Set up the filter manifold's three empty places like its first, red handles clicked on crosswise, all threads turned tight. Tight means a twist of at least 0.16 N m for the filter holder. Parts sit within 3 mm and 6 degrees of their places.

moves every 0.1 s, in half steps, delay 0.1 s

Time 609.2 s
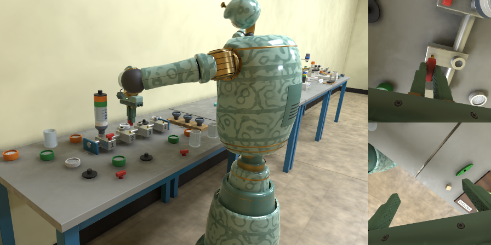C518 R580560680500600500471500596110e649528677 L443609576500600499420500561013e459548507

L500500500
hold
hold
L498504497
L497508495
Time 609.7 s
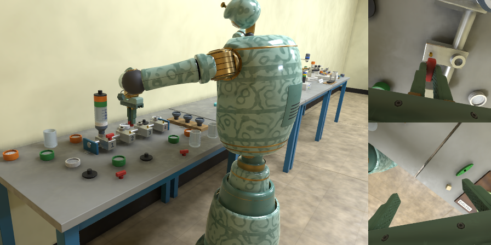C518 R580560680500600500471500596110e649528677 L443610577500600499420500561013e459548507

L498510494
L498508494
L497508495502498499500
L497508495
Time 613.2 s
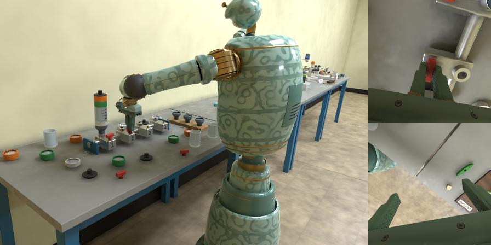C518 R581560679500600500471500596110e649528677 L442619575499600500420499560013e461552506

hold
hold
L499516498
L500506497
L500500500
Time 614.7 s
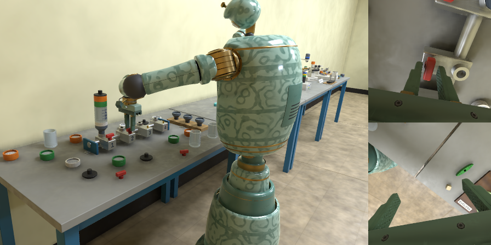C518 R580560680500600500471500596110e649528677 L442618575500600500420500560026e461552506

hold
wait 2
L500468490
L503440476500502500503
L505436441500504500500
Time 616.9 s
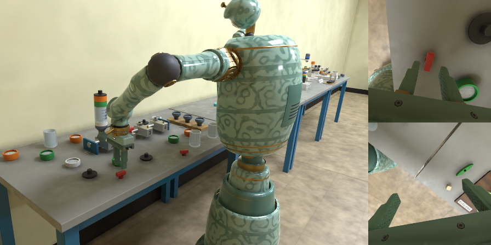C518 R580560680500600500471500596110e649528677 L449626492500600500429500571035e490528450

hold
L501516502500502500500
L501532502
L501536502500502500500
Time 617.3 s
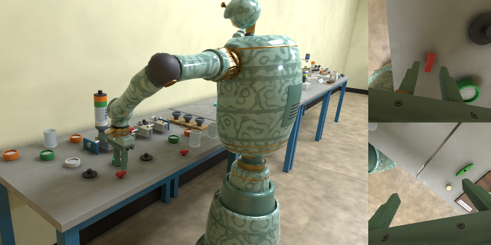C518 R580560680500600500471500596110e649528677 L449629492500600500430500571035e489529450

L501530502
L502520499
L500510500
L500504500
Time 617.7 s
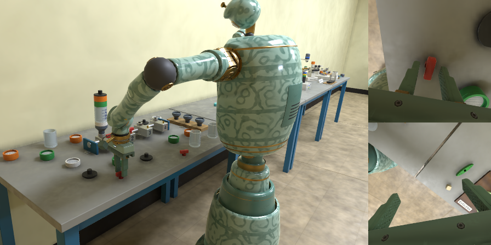C518 R580560680500600500471500596110e649528677 L449633492500600500430500572035e487531452

hold
hold
L500498500500500500473
hold
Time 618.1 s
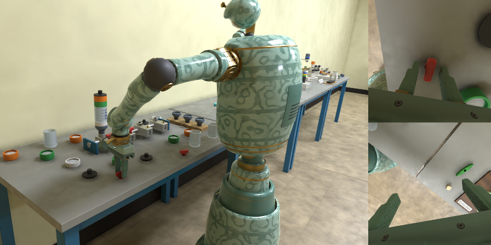C518 R580560680500600500471500596110e649528677 L449634492500600500430500572014e487532452

hold
hold
hold
L502500499500500500495
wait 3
L500466514
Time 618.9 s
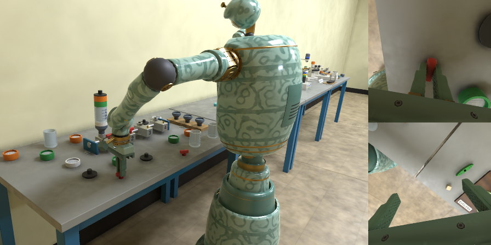C518 R580560680500600500471500596110e649528677 L450633492500600500430500572013e487532452

L503434532500498500500
L506420561500496500500
L512424587499496498500
L511434607499496498500
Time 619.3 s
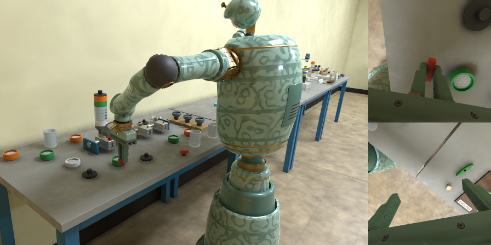C518 R581560680500600500471500596110e649528677 L451617506500600500429500570013e487530451

L512448616500494500500
L513460620500494500500
L514466622500496500500e439536567
L514472625502496499500
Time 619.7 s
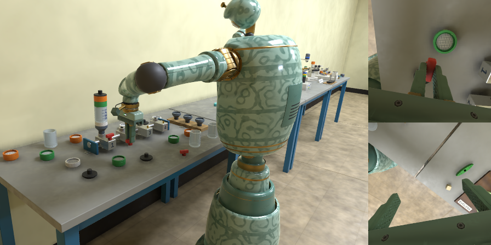C518 R580560679500600500471500596110e649528677 L453610528500600500426500568013e477537462

L512476626502496499500
L515482626500494500500
L515486626500496500500
L515490626500496500500
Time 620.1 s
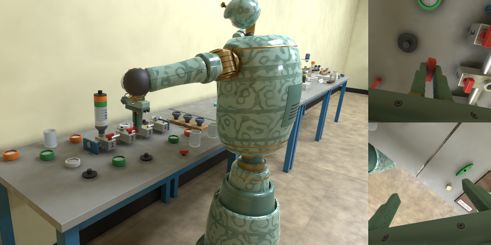C518 R580560680500600500471500596110e649528677 L456606557500600499424501565013e465544483

L514494625502496499500
L514498625503494500500
L515502623
L515506623501496502500
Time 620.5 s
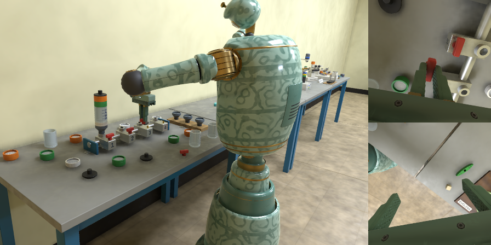C518 R580560680500600500471500596110e649528677 L459605584500600500422501562013e459549508

L512512616501496502500
L510522588501496502500
L507530556
L504522527502498499500
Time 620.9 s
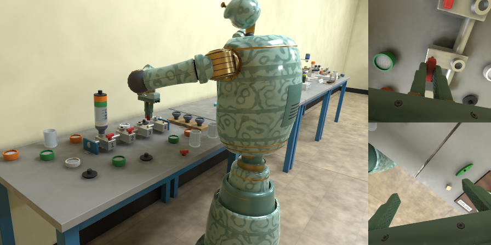C518 R580560680500600500471500596110e649528677 L461610600500600499420500560013e462552528

hold
hold
hold
L499500498
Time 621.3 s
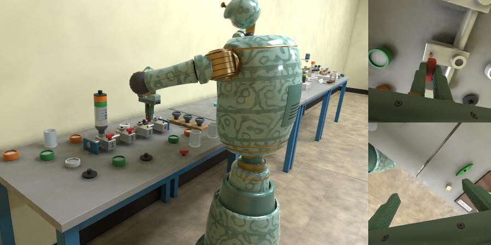C518 R580560680500600500471500596110e649528677 L461611601500600500420500560013e462552529

hold
L498504497
L497508495
L495510493
L497508492
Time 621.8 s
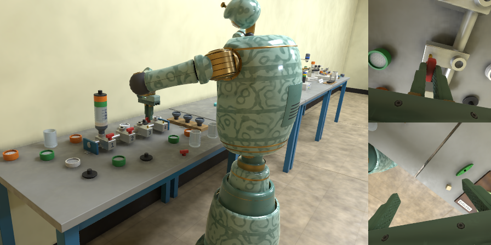C518 R580560680500600500471500596110e649528677 L460612600501600500420501560013e462553528

L498508494
L497510495
L497510495
L498510494
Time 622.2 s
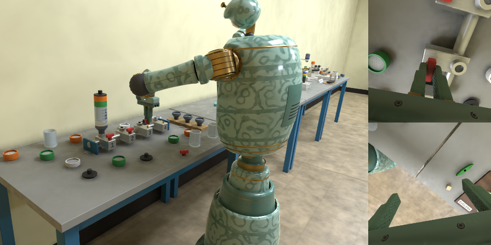C518 R580560680500600500471500596110e649528677 L460614599500600500420500560013e462554527

L500510497
L500510500
L500510500
L502510499501500502500
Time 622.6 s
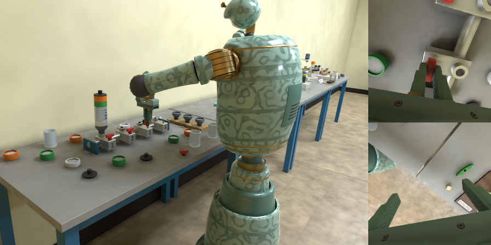C518 R580560680500600500471500596110e649528677 L459617599500600500420500560013e463555527

L502512499
L500512500
L500510500
L500500500
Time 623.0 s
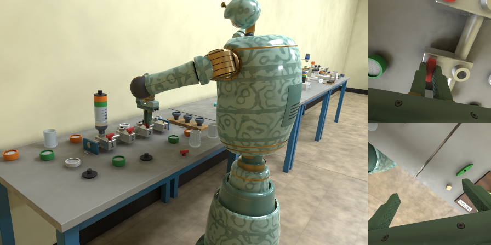C518 R581560680500600500471500596110e649528677 L460618599500600500420500560013e463556527

hold
hold
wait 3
L500508497
L500516497
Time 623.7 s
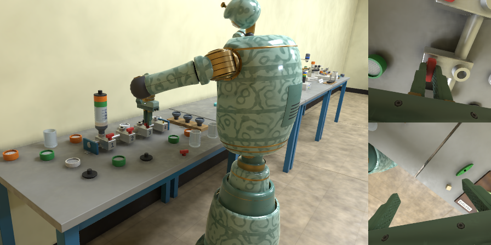C518 R581560680500600500471500596110e649528677 L460618599500600500420500560013e463556527

L500522497
L500528497
L499530498
L499534498
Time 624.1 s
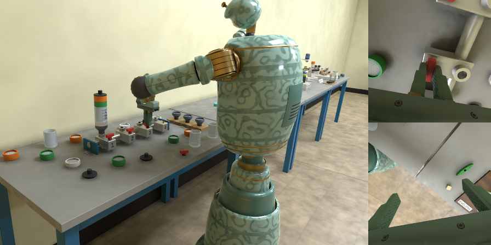C518 R581560679500600500471500596110e649528677 L460619599499600501420499560013e463557527

hold
hold
hold
L499518498
L499506498
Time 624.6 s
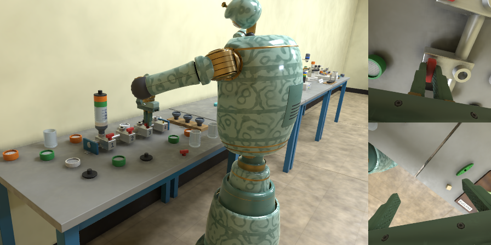C518 R581560679500600500471500596110e649528677 L460619599500600501420499560013e463557527

L499500498
L499496498
L499494498
hold
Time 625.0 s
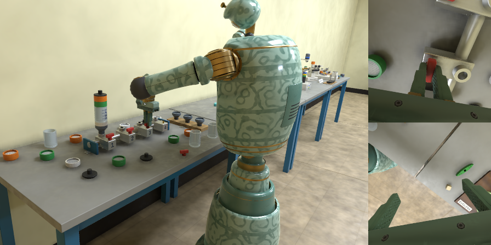C518 R580560680500600500471500596110e649528677 L460619599500600501420500560013e463557527

hold
L499492498498500501513
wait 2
L502498499
hold
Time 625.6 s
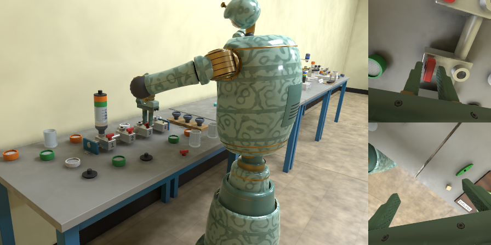C518 R580560680500600500471500596110e649528677 L459618598499600500420499560026e463556527

hold
hold
hold
R476490473500468500485 L500462490500500500503
R452480446500436500464 L501424477500500500517
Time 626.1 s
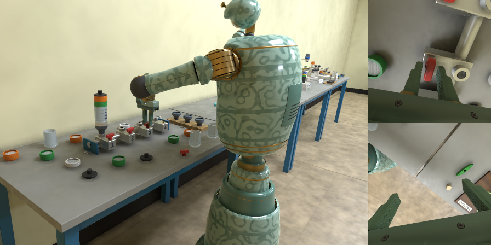C518 R580560679500600500469500595110e648527678 L460618598499600500420500560026e462555526

R432476423500412500500 L500404444
R425478413500402500480 L504408414499498498514
R420480407498396501500 L503410396
R420484407498394501484e386452526 L504414390499498498514
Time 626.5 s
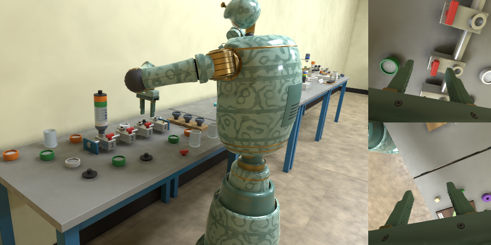C518 R564555661501600501413500550054e629519686 L460596583499600500419499559057e458544511

R419490408498394501500 L504420387
R418494406498394501500 L505422384499498498503
R418500406497394502500 L505426382499498498500
R418504406497394502500 L506428379
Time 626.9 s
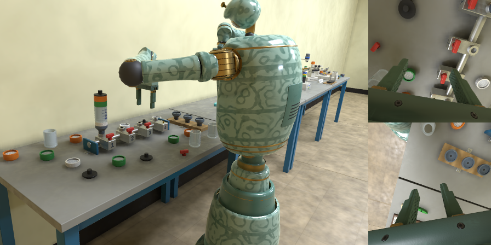C518 R549554644501600501401501485038e602511687 L461582562500600500419499558074e461535488

R419508405500394503500 L507432378499498498500
R420512407500396503500 L506434376
R422518408498396501500 L507440373
R424522412498400501500 L507448378499498498500
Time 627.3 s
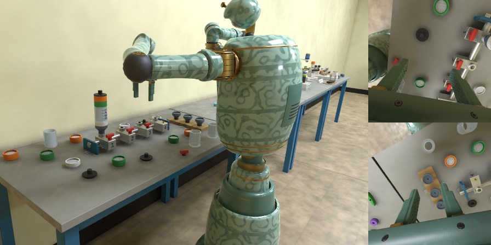C518 R533556626501600501438501422038e575507680 L462569537500600501418499558074e474528464

R437520427497416502500 L507460398
R453516447498438504500 L505470423
R473510472500464503500 L505482458498500501500
hold
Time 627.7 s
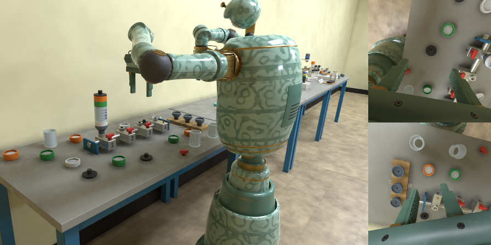C518 R521560612500600500489501401038e561506671 L463561518500600501418500557074e486526452

L500500497
hold
B500500501
B500499508
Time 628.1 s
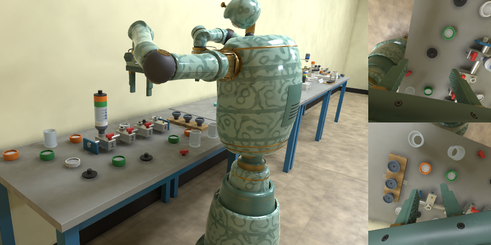C518 R521560612500600500490500400038e561506671 L463561517500600500418500557074e487526452

B500497521
B499496537
B499494550
B499493561
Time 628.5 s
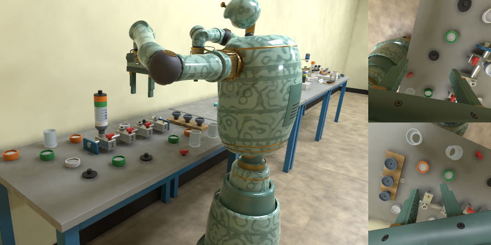C518 R516560606500600500500500400038e551506670 L468561507500600500413500549074e497526444

B500491569
B499491574
B499491575
B499491572
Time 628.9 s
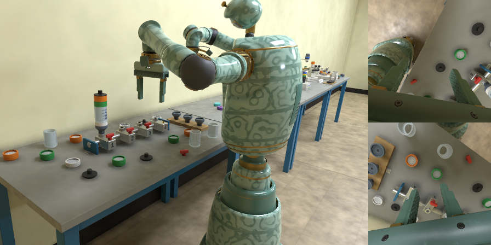C518 R509560595500600500518500402038e529506663 L480561489500600500405500532074e524526431

B500492566
B499493557
B499495545
B500496530
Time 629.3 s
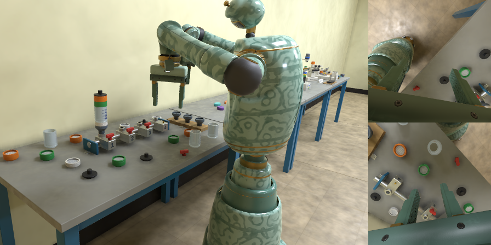C518 R505560583500600500535500406038e513506654 L495561473500600500401500514074e547526425

B500498514
hold
hold
hold
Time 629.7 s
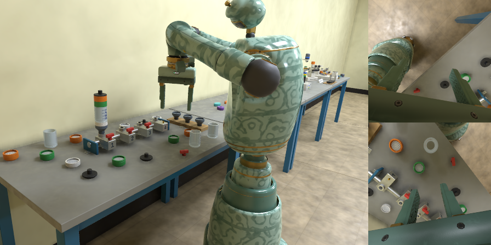C518 R504560580500600500539500408038e511506652 L499561470500600500401500511074e550526424

hold
hold
R504534485
R506570467
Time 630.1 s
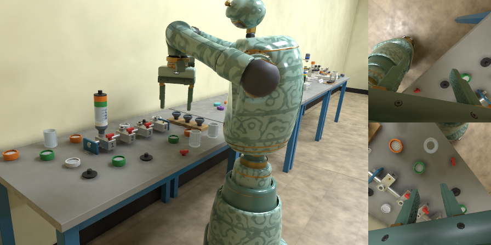C518 R504562579500600500539500408038e510507651 L499561470500600500401500511074e550526424

R508600453
R508612448
R511618449
R511618449
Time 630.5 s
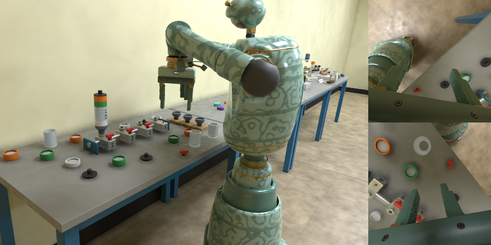C518 R506585569500600501539501408038e504521641 L499561470500600500401500511074e550526424

R511620449
R509620450
R507620451
R508614455
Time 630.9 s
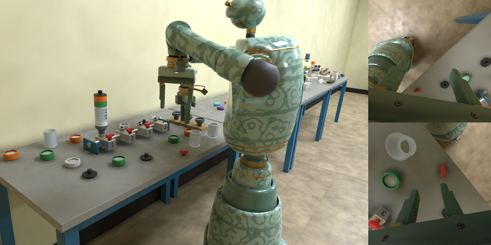C518 R507607560500600501539500408038e502538628 L499561470500600500401500511074e550526424

R508594463
R505570472
R502538486
hold
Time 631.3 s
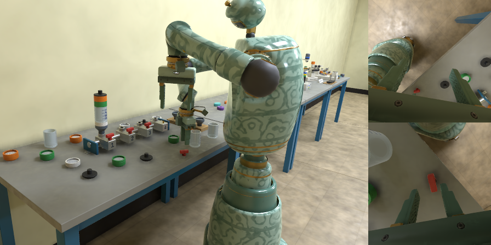C518 R509625553500600500539500408038e503548621 L499561470500600500401500511074e550526424

R502500499
hold
R500502500
R499514498
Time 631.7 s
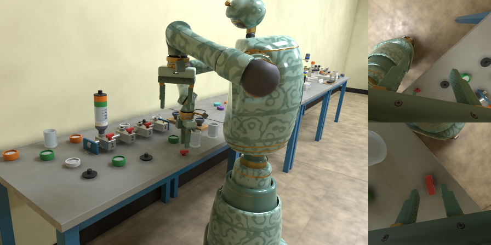C518 R509626553500600500539500408038e503548621 L499561470500600500401500511074e550526424

R499528498
R499534498500502500500
R500530500
R500520500
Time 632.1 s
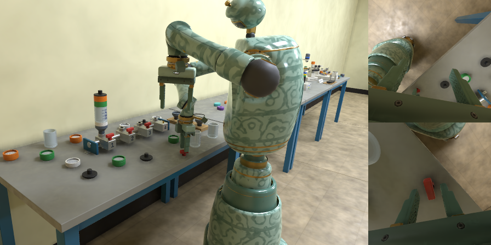C518 R508632552500600500538500408038e505552620 L499561470500600500401500511074e550526424

R500512500
hold
hold
R501498502500500500470
